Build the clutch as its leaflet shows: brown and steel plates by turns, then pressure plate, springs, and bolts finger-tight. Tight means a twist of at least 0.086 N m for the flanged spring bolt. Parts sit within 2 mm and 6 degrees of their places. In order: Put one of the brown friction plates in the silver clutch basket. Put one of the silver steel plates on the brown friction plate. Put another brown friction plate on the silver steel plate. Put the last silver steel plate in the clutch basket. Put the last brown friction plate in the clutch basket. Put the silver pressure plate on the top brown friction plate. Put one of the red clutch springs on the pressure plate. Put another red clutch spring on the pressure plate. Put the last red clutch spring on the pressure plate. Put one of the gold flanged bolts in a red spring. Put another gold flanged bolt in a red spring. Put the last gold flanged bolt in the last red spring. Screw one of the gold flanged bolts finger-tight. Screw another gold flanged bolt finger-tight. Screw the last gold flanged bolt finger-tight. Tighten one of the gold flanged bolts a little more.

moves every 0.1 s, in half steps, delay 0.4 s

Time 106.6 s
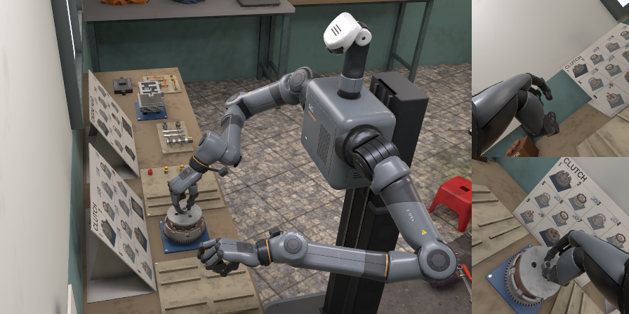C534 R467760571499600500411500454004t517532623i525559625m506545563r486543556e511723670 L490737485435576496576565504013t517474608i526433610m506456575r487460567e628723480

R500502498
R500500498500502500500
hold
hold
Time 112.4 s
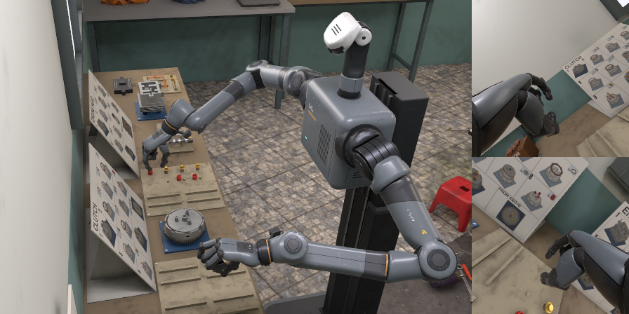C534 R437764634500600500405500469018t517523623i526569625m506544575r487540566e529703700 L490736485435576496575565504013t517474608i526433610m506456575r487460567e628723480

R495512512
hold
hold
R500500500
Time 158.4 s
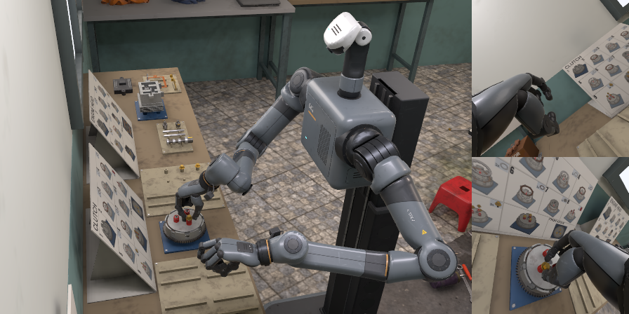C534 R472762566500600500408500539009t516528623i525562625m506544565r486543557e522743638 L490737485435576496575565504013t517474608i526433610m506456575r487460567e628723480

R500488504
R499480508502498500500
R496474524504496502500r500500501e520514496
R492472547506496503500t500497500i500504500e544530498
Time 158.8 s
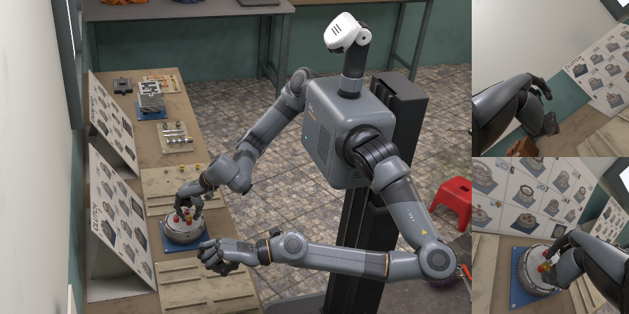C534 R472762566500600500408500539013t517526623i525567625m506544573r487541565e522742638 L490736485435576496575565504013t517474608i526433610m506456575r487460567e628723480

R491480575508494503500e535524531
R489490597512490503500
R485500611514488503500
R483508617514486503500
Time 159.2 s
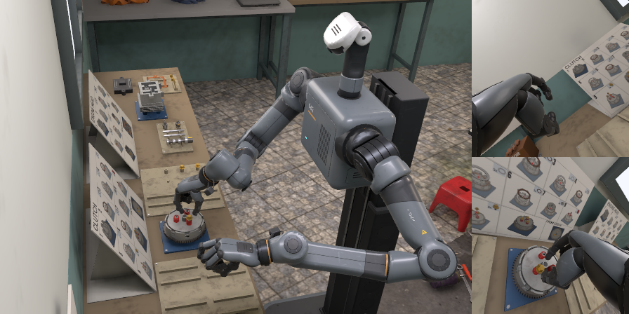C534 R471759567500600501407500538013t517526623i525566624m506544575r487540566e523743638 L490737485435576496576565504013t517474608i526433610m506456575r487460567e628723480

R483514621514486503500e534486610
R485516621516488505500e540478610
R485518621516488505500e548470607
R485518621514486503500e555464602
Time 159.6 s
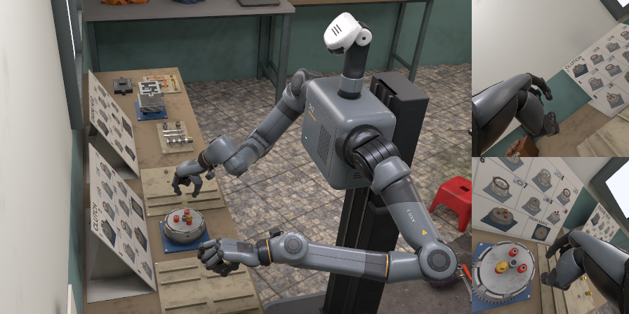C534 R469756585498600507405496532018t516523623i526570625m506544575r487540567e530747651 L490737485435576496575565504013t517474608i526433610m506456575r487460567e628723480

R485518621514486503500e557456596
R485518619516488503500e560452586
R485518611514488505500e558448572
R486522601512490503500e553450559
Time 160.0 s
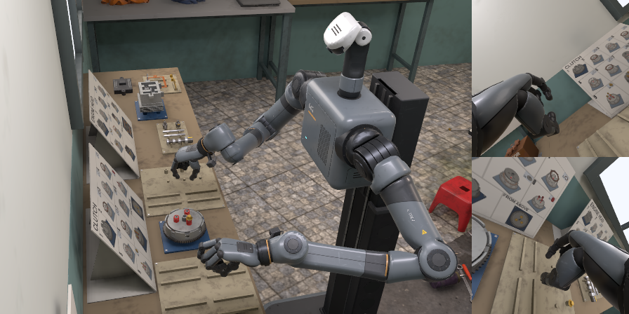C534 R465759613493598518403490521018t516523623i526570625m506544575r487540567e539742675 L490737485435576496575565504013t517474608i526433610m506456575r487460567e628723480

R491524579508492503500
R493524556504496502500
R495520532
R499512514502500500500
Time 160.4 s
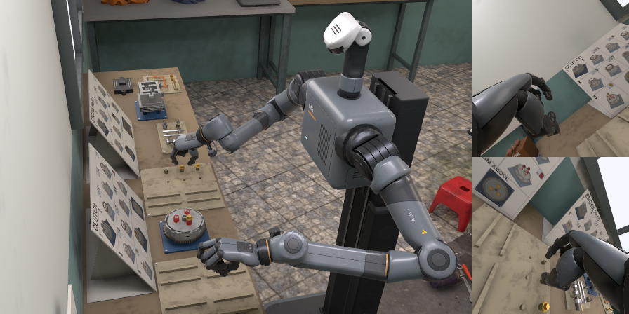C534 R461763643488595528401485508018t516523623i526570625m506544575r487540567e552732694 L490736485435576496575565504013t517474608i526433610m506456575r487460567e628723480

R499506506
hold
hold
hold
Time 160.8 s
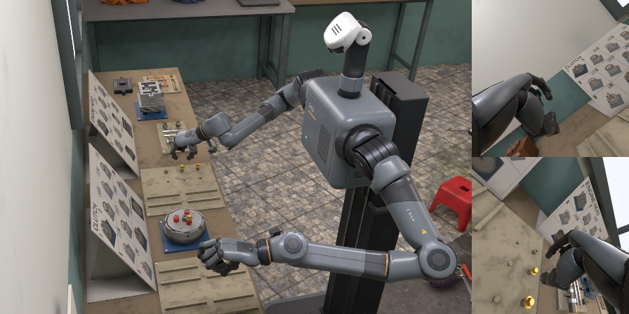C534 R459768656486594531401484504018t516523623i526570625m506544575r487540567e559726700 L490736485435576496575565504013t517474608i526433610m506456575r487460567e628723480

R500506500500504500500
R498512500500508500500
R498522500500508500500
R498530502500508500500
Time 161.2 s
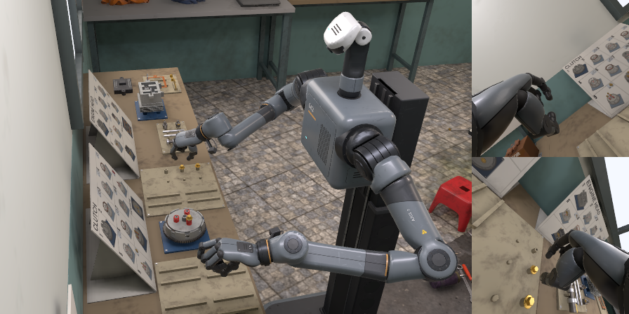C534 R459769657486594532401484503018t516523623i526570625m506544575r487540567e559726700 L490736485435576496575565504013t517474608i526433610m506456575r487460567e628723480

R500530502500506500500
R500526500500504500500
R500516500
R500508500
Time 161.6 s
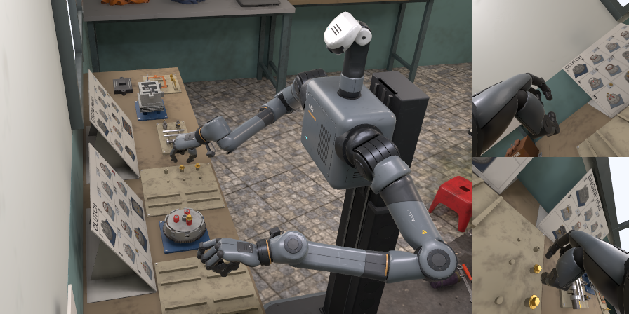C534 R459773657488594533402484508018t516523623i526570625m506544575r487540567e558728698 L490737485435576496576565504013t517474608i526433610m506456575r487460567e628723480

hold
hold
Rt500502500i500499500
Rt501505500i500497500
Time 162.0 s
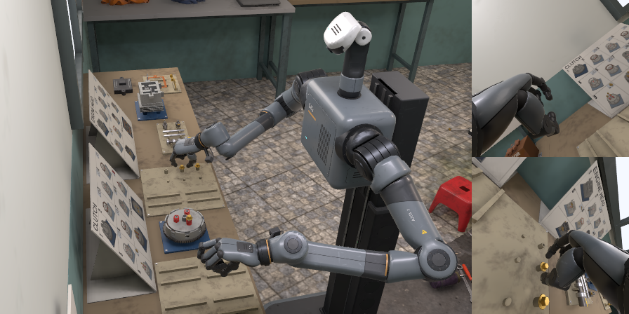C534 R459777657488594533402484511018t516523623i526570625m506544575r487540567e558731696 L490736485435576496576565504013t517474608i526433610m506456575r487460567e628723480

Ri500497500
Rt500504500i500496500
Rt500503500i500497500
Ri500496500
Rt500503500i500496500
hold
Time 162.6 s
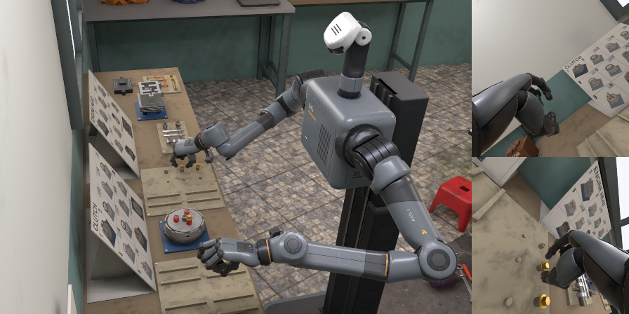C534 R459778657488594533402484511013t517527623i525568625m506544575r487540567e559731696 L490737485435576496576565504013t517474608i526433610m506456575r487460567e628723480

Rt500503500i500496500
Rt500503500i500496500
Rt500503500i500496500
Rt500503500i500496500
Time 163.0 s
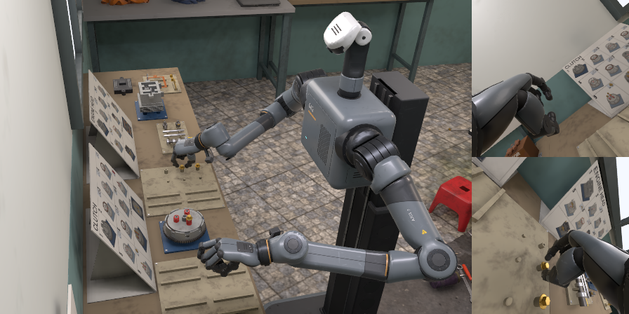C534 R459778657488594533402484511009t517529623i525564625m506544575r487540567e559731696 L490736485435576496576565504013t517474608i526433610m506456575r487460567e628723480

Rt500503500i500501500
Rt500502499i500497499r500500499
Rt501506498i500492497m500500497r500500497
Rt501509497i499488496
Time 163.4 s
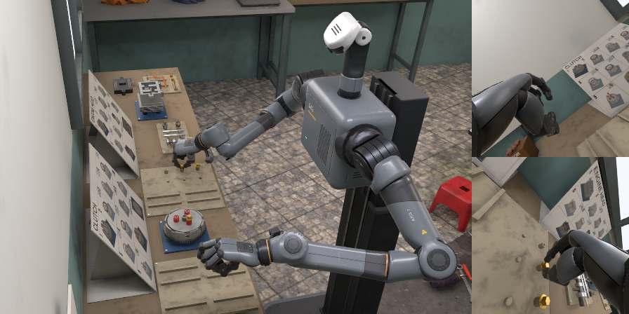C534 R459778657488594533402484511002t517533623i525559625m506544575r487540567e559731696 L490737485435576496576565504013t517474608i526433610m506456575r487460567e628723480

Rt501510497m500500497r500500497
Rm500500497r500500497
Rt502511497m500500497r500500497
Rm500500497r500500497
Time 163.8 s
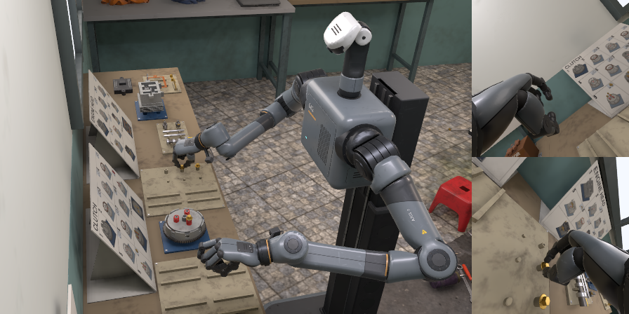C534 R459778657488594533402484511000t517534623i524558625m506544574r487540566e559731696 L490736485435576496575565504013t517474608i526433610m506456575r487460567e628723480

Rm500500497r500500497
hold
R500494500t503510497i499490496m500500497r500501498
R500486500
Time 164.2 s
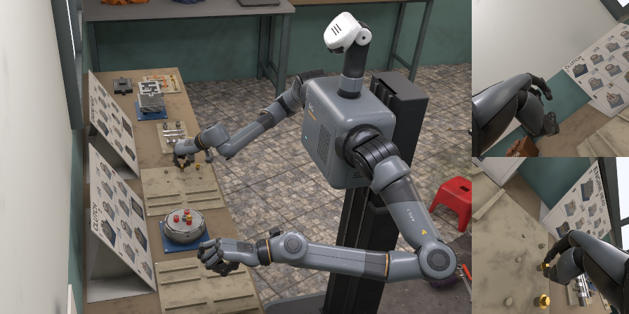C534 R459778657488594533402484511000t516535623i524557624m506544569r487540561e559731696 L490737485435576496576565504013t517474608i526433610m506456575r487460567e628723480

R500474500e495488510
R502464498500498500500m500501498r500501498
R502456484500490500500
R503456466500482500500
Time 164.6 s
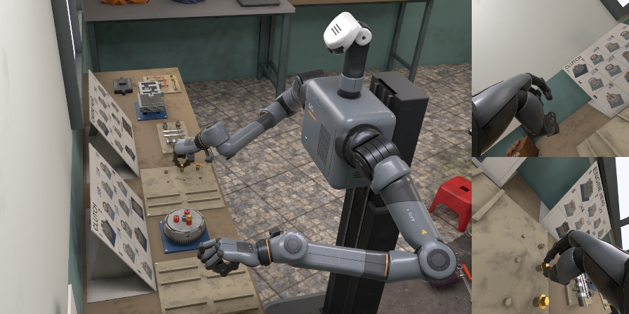C534 R459777657488594533402484511000t516535623i524557624m506544566r487541558e559731696 L490737485435576496576565504013t517474608i526433610m506456575r487460567e628723480

R503460442500468500500t500504499i500496499r500501500
R503468422500456500500t500505498i499495498
R503476428500458500500t499498502i500502502m500499511r500498510
R502490462t500499502i500502502
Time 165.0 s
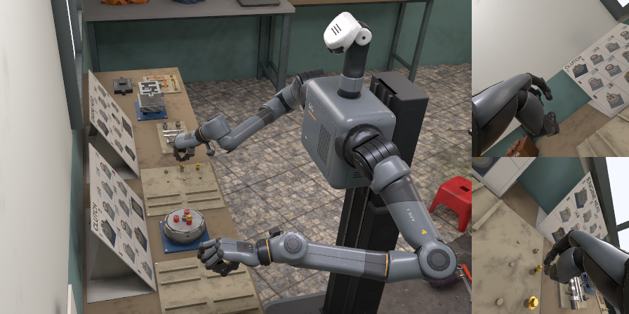C534 R459768655487594532401484506000t518540622i524551622m506545564r487542556e557728698 L490736485435576496575565504013t517474608i526433610m506456575r487460567e628723480

Ri500500502
Rt501503501i500497501m500500503r500500503
R500500500t501502499i500498499r500500501
R505500507500502500500t500499499i500501499
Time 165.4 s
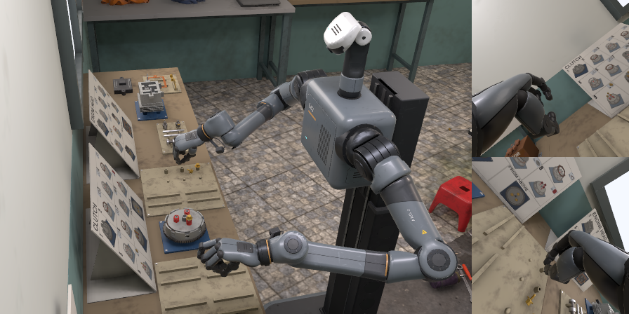C534 R459762640478594528404484479000t516539623i524553624m506544569r487541562e554725700 L490737485435576496575565504013t517474608i526433610m506456575r487460567e628723480

R513502515500506500500t500491500i501509500
R523504532500514500500t500485500i502516500
R534506549500522500500t500485500i501515500
R543510558500524500500
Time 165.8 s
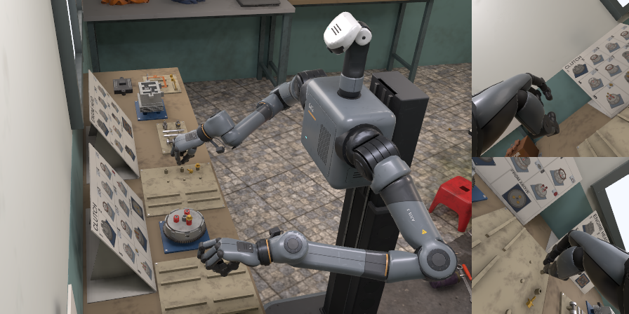C534 R459762640478594527404484479000t517540624i524552625m506544575r487540567e554725699 L490736485435576496575565504013t517474608i526433610m506456575r487460567e628723480

R546516563500524500500t500496500
R539520554500520500500
R526520539500512500500e537488508
R516516524502506500500e522490506
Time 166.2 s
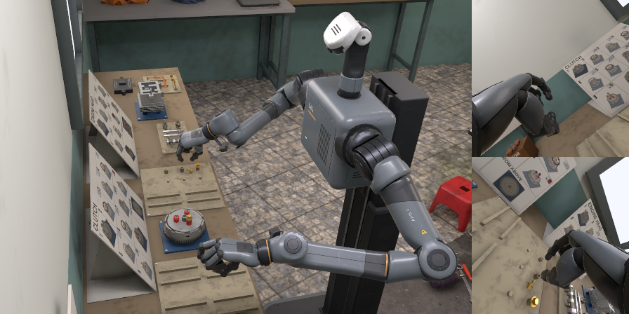C534 R465763648482594530402484491014t517525623i525567624m506544575r487540567e560724701 L490737485435576496576565504013t517474608i526433610m506456575r487460567e628723480

R509514513e510496501
hold
hold
R500500500
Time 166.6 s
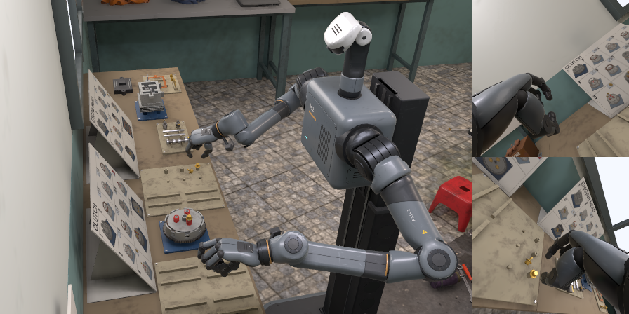C534 R473767659485594531401484503017t517523623i526569624m506544575r487540567e572722703 L490736485435576496575565504013t517474608i526433610m506456575r487460567e628723480

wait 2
R500504500
R500510502
R498520504498502500500
R498530504
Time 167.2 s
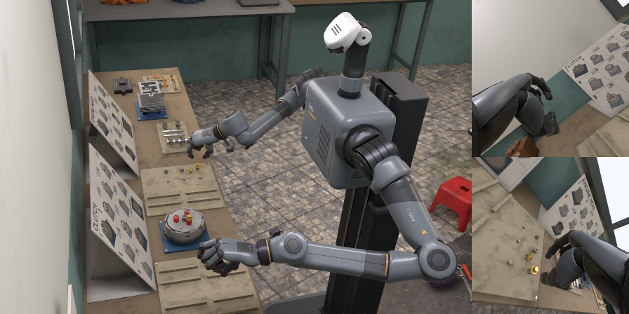C534 R474769660486594532401484503017t517523623i526569624m506544575r487540567e573722704 L490736485435576496576565504013t517474608i526433610m506456575r487460567e628723480

R498532502
R498526500
R500518500
R500510500
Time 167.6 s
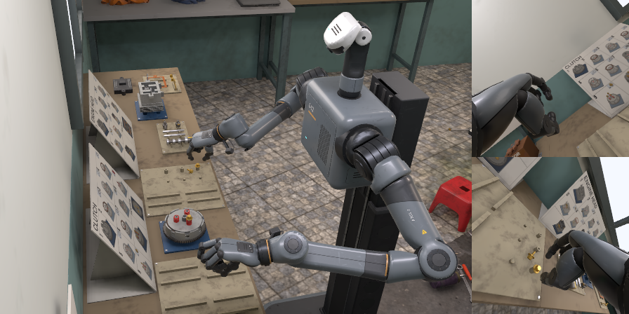C534 R474772660486594531401484504017t517523623i526569624m506544575r487540567e574722703 L490736485435576496575565504013t517474608i526433610m506456575r487460567e628723480

hold
hold
R500500500t500501500
Rt500505500i500497500
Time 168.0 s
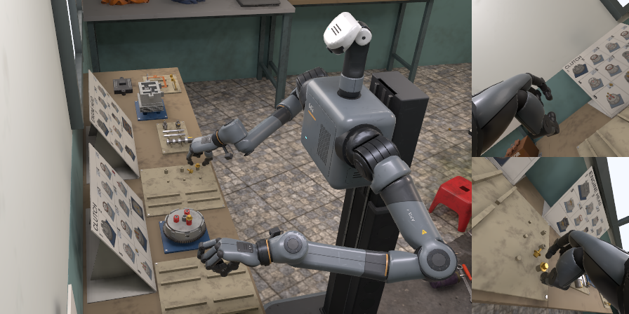C534 R473777661486594532401484504017t517523623i526569624m506544575r487540567e574725702 L490737485435576496576565504013t517474608i526433610m506456575r487460567e628723480

hold
Rt500504500i500497500
Rt500504500i500497500
Ri500497500
Rt500504500i500497500
Rt500504500i500496500
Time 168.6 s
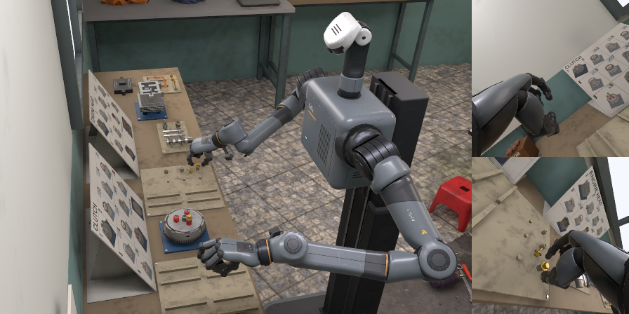C534 R473778661486594532401484504014t517526623i525568625m506544575r487540567e574725701 L490736485435576496576565504013t517474608i526433610m506456575r487460567e628723480

Rt500504500
Rt500504500i500496500
Rt500504500i500496500
Rt500504500i500496500
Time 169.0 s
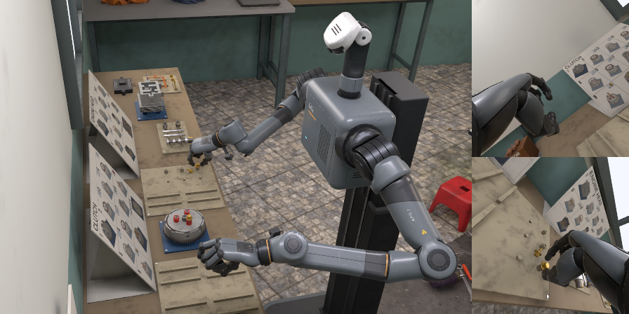C534 R473778661486594531401484504007t517531623i525564625m506544575r487540567e574725701 L490736485435576496576565504013t517474608i526433610m506456575r487460567e628723480

Rt500502499i500498499
Rt501506498i500495498m500500498r500500498
Rt501510496i499490496m500500497r500500497
Rt501510496m500500497
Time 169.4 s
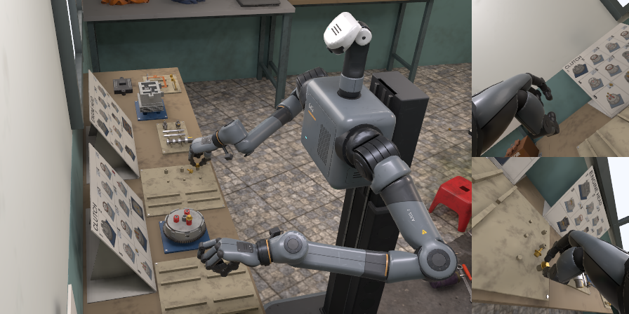C534 R473778661486594532401484504001t517535624i525560625m506544575r487540567e574725701 L490736485435576496575565504013t517474608i526433610m506456575r487460567e628723480

Rt502510497i499489496m500500497r500500497
Rm500500497r500500497
Rm500500497r500500497
Rm500500497r500500497
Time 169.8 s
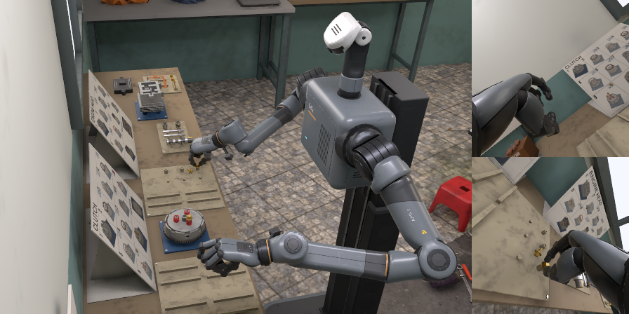C534 R473778661486594532401484504000t516536623i525559624m506544573r487540565e574725701 L490737485435576496576565504013t517474608i526433610m506456575r487460567e628723480

R500496500
R500490500m500500497r500501497
R500480500
R500468500m500500497e493486509
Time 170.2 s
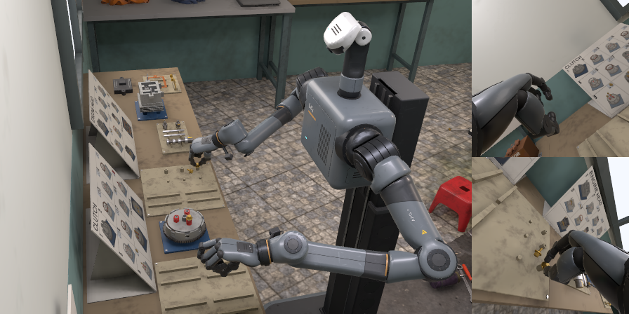C534 R473778661486594532401484504000t516537623i525558624m506544569r487540561e574725701 L490737485435576496576565504013t517474608i526433610m506456575r487460567e628723480

R501460492500496500500t503510497m500501498r500501499
R498458480500490500500
R496460459500480500500
R494466439502468500500
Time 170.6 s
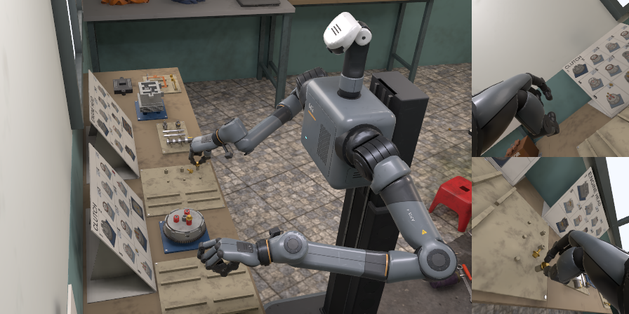C534 R473776661486594531401484504000t516537623i525558624m506544566r487541558e574724702 L490737485435576496576565504013t517474608i526433610m506456575r487460567e628723480

R491472421500458500500
R489476409500452500500e451484507
R489476403500450500500e443482505
R489476401498448500500
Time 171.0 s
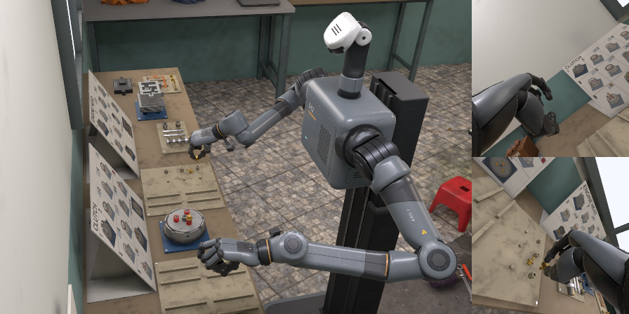C534 R473767656483594530401484496000t516537623i525558624m506545564r487542557e571721704 L490736485435576496575565504013t517474608i526433610m506456575r487460567e628723480

R489478401498448500500
R487480400498450500500
R487482398498450500500
R486484394498452500500
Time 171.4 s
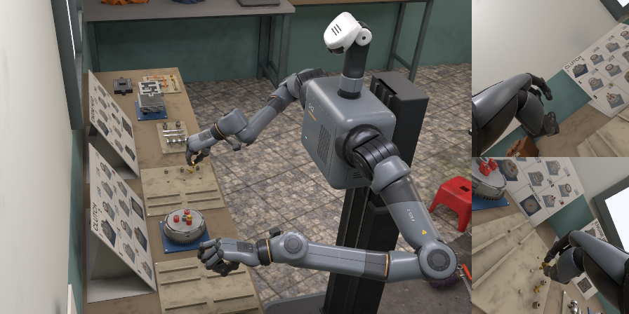C534 R470761639475594525407484467000t516537623i525558624m506545564r487542557e561718705 L490736485435576496575565504013t517474608i526433610m506456575r487460567e628723480

R484488392498454500500
R486490390498454500500
R486492392498456500500t504510497m500500499r500501499
R486494398498460500500t501508498
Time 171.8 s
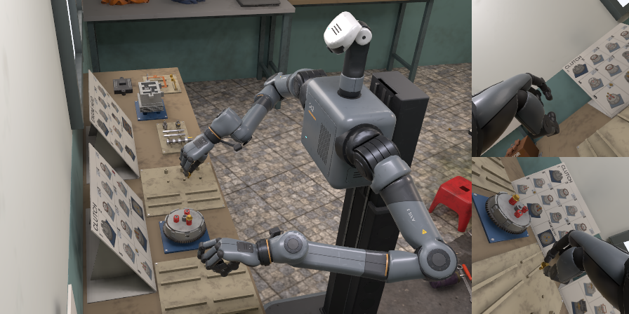C534 R467756614467594512430484431000t516537623i525558624m506545564r487542557e546717702 L490736485435576496575565504013t517474608i526433610m506456575r487460567e628723480

R487498408498466500500
R491504429496476500500t499497502i500504503m500499512r500497511
R495504463t500499502i500502503m500499512
R499502490498496500500t500500502i500500502
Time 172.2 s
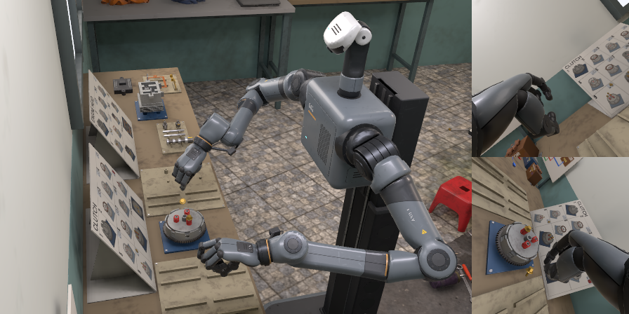C534 R464754590465594501457485411000t517542622i524553622m506545564r486542557e528719692 L490736485435576496576565504013t517474608i526433610m506456575r487460567e628723480

Rt500502500i499495500
R500500502500500500500t501504498i500494498r500501500
R500500500t501510497i499490496m500500497r500500497
Ri499490496
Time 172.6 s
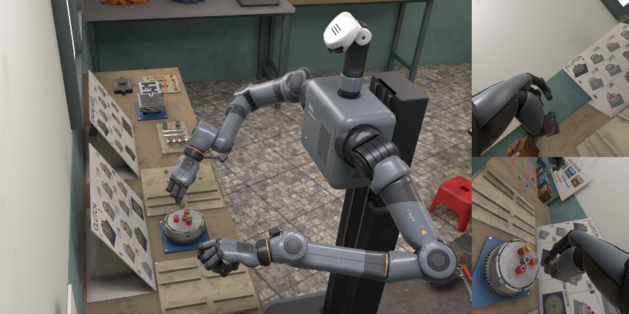C534 R461755574466594494473484405000t516540623i524556625m506543572r487540564e519720683 L490737485435576496576565504013t517474608i526433610m506456575r487460567e628723480

R500500500t501505499i500496499m500500497r500500497
R500500502m500500497r500500498
R499502510500506500500t501498500i500501500m500500499r500500499
R500502520500512498500t501488500i501510500m500500502r500500502
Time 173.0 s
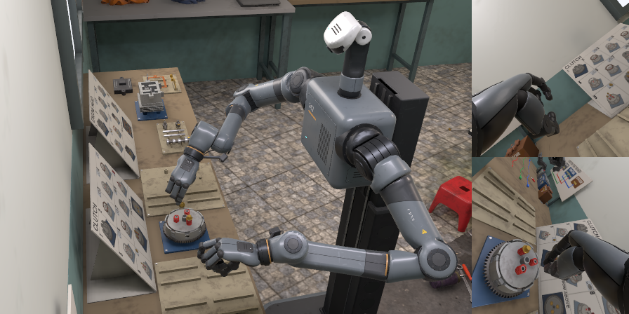C534 R461755574466594493474484405000t516542623i524552625m506544574r487541566e519720683 L490736485435576496575565504013t517474608i526433610m506456575r487460567e628723480

R499504536502522496500t501481500i502517500m500500504r500500504
R497510552505532494500t500483500i501516500
R498516564503538492500t500490500i501509500m500500502
R500520568503540492500
